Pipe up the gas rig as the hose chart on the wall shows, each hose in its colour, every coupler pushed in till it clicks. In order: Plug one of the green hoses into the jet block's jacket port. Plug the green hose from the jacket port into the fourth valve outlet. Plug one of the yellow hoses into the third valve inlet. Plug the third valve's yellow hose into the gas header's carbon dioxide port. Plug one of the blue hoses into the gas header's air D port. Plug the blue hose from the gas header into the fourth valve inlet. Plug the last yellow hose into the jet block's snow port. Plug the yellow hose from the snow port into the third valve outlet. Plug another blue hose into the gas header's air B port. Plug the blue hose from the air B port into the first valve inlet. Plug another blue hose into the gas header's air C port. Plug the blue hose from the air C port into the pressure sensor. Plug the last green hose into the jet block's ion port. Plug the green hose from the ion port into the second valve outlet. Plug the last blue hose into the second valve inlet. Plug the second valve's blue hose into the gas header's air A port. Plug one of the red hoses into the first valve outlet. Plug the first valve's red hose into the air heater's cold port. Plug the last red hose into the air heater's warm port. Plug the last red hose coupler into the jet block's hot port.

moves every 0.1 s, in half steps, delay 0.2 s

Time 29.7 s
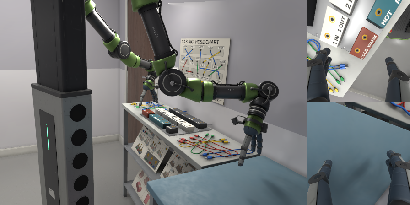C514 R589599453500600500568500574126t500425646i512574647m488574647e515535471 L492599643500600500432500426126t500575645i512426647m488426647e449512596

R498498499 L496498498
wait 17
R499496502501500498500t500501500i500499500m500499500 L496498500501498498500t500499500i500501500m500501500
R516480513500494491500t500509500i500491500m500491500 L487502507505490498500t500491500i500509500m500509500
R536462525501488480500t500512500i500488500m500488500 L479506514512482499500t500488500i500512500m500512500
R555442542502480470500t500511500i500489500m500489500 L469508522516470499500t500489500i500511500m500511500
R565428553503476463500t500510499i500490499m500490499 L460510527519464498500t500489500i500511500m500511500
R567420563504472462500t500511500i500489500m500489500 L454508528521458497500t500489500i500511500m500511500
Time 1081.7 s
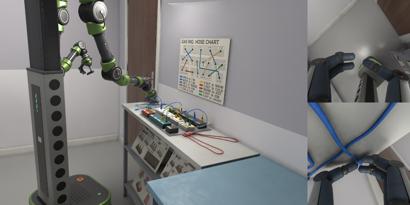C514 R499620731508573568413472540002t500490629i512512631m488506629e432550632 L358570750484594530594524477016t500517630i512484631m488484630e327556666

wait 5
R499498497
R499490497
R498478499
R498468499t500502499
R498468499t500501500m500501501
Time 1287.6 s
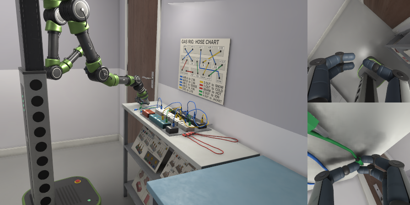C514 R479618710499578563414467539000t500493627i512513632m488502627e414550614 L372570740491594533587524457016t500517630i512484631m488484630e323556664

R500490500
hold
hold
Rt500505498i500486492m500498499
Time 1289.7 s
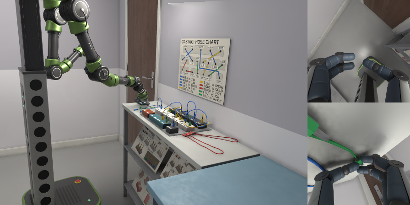C514 R479620710499578563414467539000t500492628i512513632m488502627e414549615 L372570740491594533587524457016t500517630i512484631m488484630e323556664

Rt500496499i500504499m500505500
Rt500493500i500506499m500510501
Rt500494501i500502499m500510502
Ri500500499m500508502
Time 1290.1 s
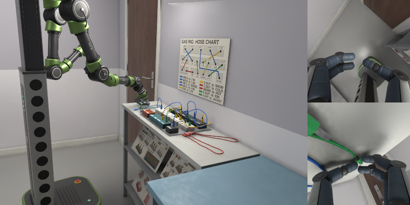C514 R479620710499577563414467539004t500489628i512516632m488506627e414549615 L372570740491594533587524457016t500517630i512484631m488484630e323556664

Ri500498499m500505502
Rt500499501
hold
hold
hold
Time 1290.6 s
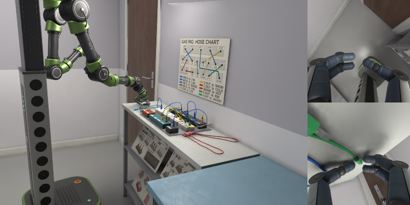C514 R479620710499577563414467539015t500484629i512516631m488515630e414549615 L372570740491594533587524457016t500517630i512484631m488484630e323556664

hold
R499494497t500499501
R499488497
R499480497
R499472497
R498472499
R498480499
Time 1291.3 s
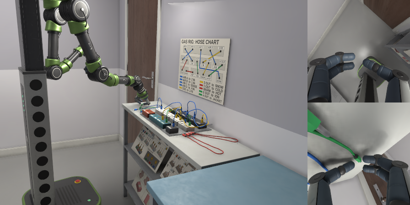C514 R479618710499578563414467539016t500483630i512516631m488515630e414550614 L372570740491594533587524457016t500517630i512484631m488484630e323556664

hold
hold
hold
R500512504498508495500
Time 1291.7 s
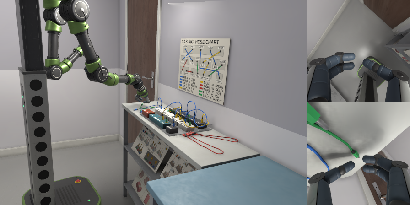C514 R479616710499578563414467539016t500483630i512516631m488515630e414550614 L372570740491594533587524457016t500517630i512484631m488484630e323556664

R498524508498516490500
R498528508499514488500
R498522504
hold
R498506499500502500500
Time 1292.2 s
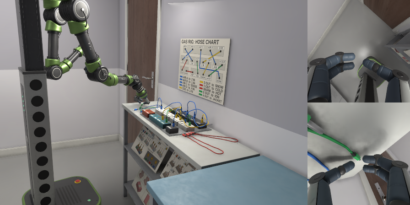C514 R479619711506578562415471545016t500483630i512516631m488515630e413549616 L372570740491594533587524457016t500517630i512484631m488484630e323556664

hold
Rt500500499
hold
hold
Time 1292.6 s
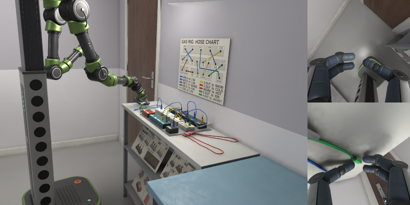C514 R479620712507578562416472545016t500483630i512516631m488515630e413549616 L372570740491594533587524457016t500517630i512484631m488484630e323556664

Rt500505500i500495500m500496501
R501500498501500503500t500504501
R502500496502500505500t500504500i500495500m500495500
R504500497501500507500t500505500i500495500m500495500
R502502496501500507500t500505500i500495500m500495500
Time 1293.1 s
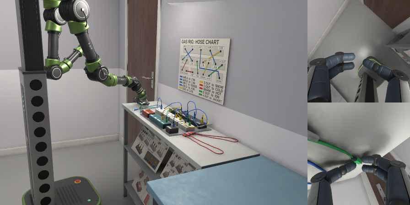C514 R479621712507578562416471545009t500487629i512513631m488513631e413549616 L372570740491594533587524457016t500517630i512484631m488484630e323556664

R501502498502500505500t500499500i500500499m500495500
Rt500498500i500500499m500495500
Rt500503498i500497498m500499499
Rt500503499
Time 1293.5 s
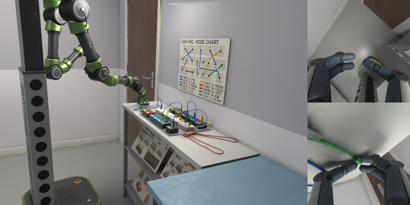C514 R480621712504578563417467545004t500489630i512512631m488507631e414549616 L372570740491594533587524457016t500517630i512484631m488484630e323556664

hold
hold
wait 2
Rt500504498i500494498m500499499
Rt500508495i500491496m500496497
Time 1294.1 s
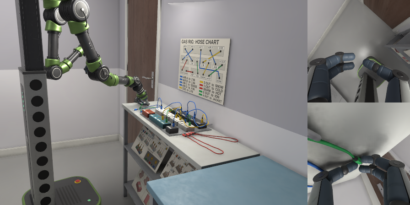C514 R480621712504577563417467545003t500490629i512512631m488507630e415549617 L372570740491594533587524457016t500517630i512484631m488484630e323556664

Rt500510494i500489495m500494496
hold
R498494499t500507497i500488494
R498488499m500498499
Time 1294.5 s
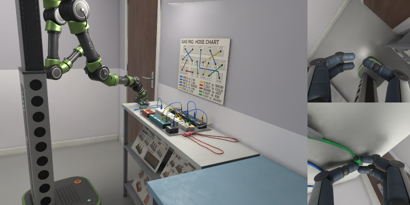C514 R480621711504577563417467545000t500493627i512513631m488503627e415549617 L372570740491594533587524457016t500517630i512484631m488484630e323556664

R498478499500500500500i500487493
R499470497
R499470497
R499474497t500503499i500489494m500500501
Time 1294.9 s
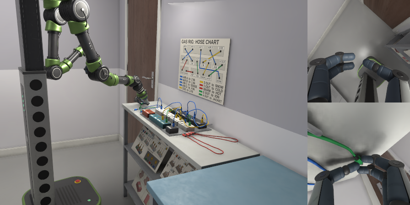C514 R480619712504578563417467545000t500493627i512513632m488502627e414549616 L372570740491594533587524457016t500517630i512484631m488484630e323556664

Rt500500501i500491495m500502502
R498490499
hold
Rt500503499
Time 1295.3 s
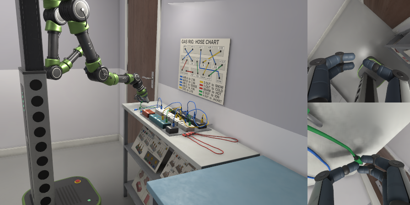C514 R480615711504578563417467545000t500492629i512512632m488503628e414549615 L372570740491594533587524457016t500517630i512484631m488484630e323556664

R499498497
hold
hold
hold
R499476497501502503500
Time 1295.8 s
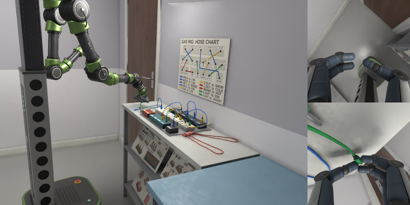C514 R480615712504578563417467545000t500491629i512512632m488504629e414549615 L372570740491594533587524457016t500517630i512484631m488484630e323556664

R497452492503506504500
R495422484509514509500
R489406472515524514500
R489400461522536523500i500491494
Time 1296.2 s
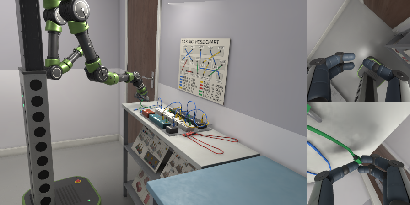C514 R480611711504577564418466547000t500491629i512512632m488504629e413550615 L372570740491594533587524457016t500517630i512484631m488484630e323556664

R489408452526544529500t500505498i500490494m500499499
R494420445529550531500t500506497i500489493m500498499
R500430444531550532500t500507496m500497498
R505440442531552532500t500507496i500488492m500497498
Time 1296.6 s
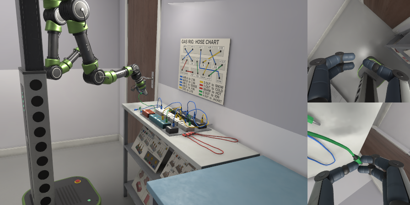C514 R478595705508570571434450556000t500491629i512512632m488504629e410553608 L372570740491594533587524457016t500517630i512484631m488484630e323556664

R506444440531552532500t500508495i500487491m500497498
R508448441531552532500t500507496
R508450441531552532500t500506498i500487492m500499500
R510452440531552532500t500504498i500488492
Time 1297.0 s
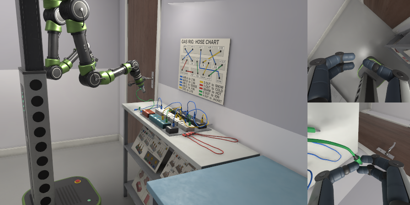C514 R479585696520559578463431562000t500493628i512512632m488502627e406555600 L372570740491594533587524457016t500517630i512484631m488484630e323556664

R511454438529552531500t500501501i500490494m500502502
R513454439529552531500m500502501
R513456439529552531500
R512458441531552532500t500503499
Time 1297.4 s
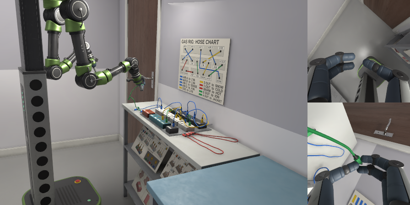C514 R481577686534550580494417555000t500492629i512512632m488503628e402556594 L372570740491594533587524457016t500517630i512484631m488484630e323556664

R512462441531552532500
R514464442531552532500
R514468442531552532500
R514472442531552532500
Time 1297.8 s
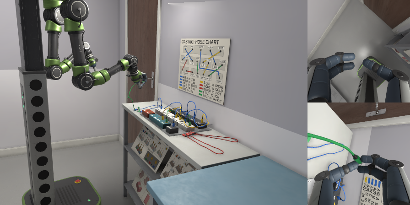C514 R484570677549544575524410537000t500491630i512512632m488504629e398557590 L372570740491594533587524457016t500517630i512484631m488484630e323556664

R512476441531552532500
R514480442533552532500
R514484442534550531500
R514488442534550531500
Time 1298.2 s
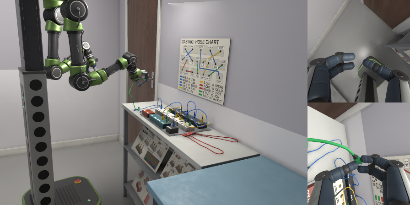C514 R487566667563542566547412511000t500491630i512512632m488504629e394557586 L372570740491594533587524457016t500517630i512484631m488484630e323556664

R513492444534548531500
R514498442535548533500
R516502443536548532500
R517506441537548532500
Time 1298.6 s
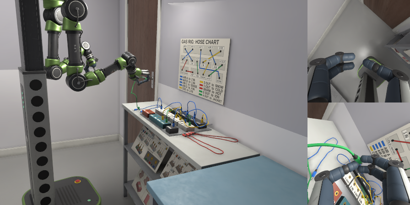C514 R490564656573543553562425475000t500491630i512512632m488504629e390557583 L372570740491594533587524457016t500517630i512484631m488484630e323556664

R515508440537548532500
R515512440539546533500
R516516438539546533500
R517520437540544532500
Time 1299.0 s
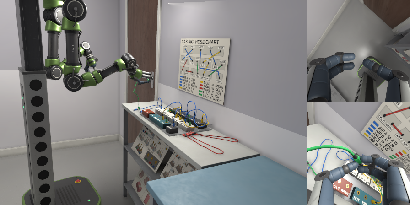C514 R493565648577546543563443448000t500491630i512512632m488504629e386557582 L372570740491594533587524457016t500517630i512484631m488484630e323556664

R517524432540544532500
R515528427542542533500
R514532420544540533500
R511538412543536535500
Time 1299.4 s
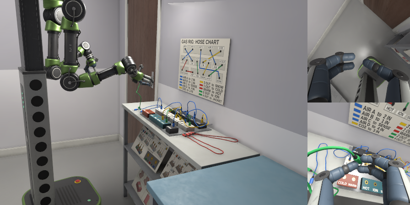C514 R496569637578552535555469423000t500491630i512512632m488504629e382557582 L372570740491594533587524457016t500517630i512484631m488484630e323556664

R509544403541532534500
R504550399536526532500
R503556398530522524500
R500564403527518518500
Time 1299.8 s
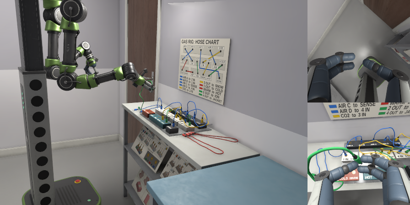C514 R498576623573559533541500409000t500491630i512512632m488504629e379557583 L372570740491594533587524457016t500517630i512484631m488484630e323556664

R498574411523516512500
R501588427521518508500
R504596444520520506500
R507588465516520504500
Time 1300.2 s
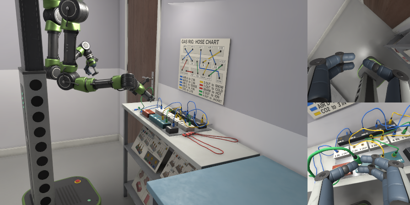C514 R498589606570562536530520407000t500491630i512512632m488504629e379557587 L372570740491594533587524457016t500517630i512484631m488484630e323556664

R505572482512516504500
R504544493t500504498m500499500
Rt500503498
hold
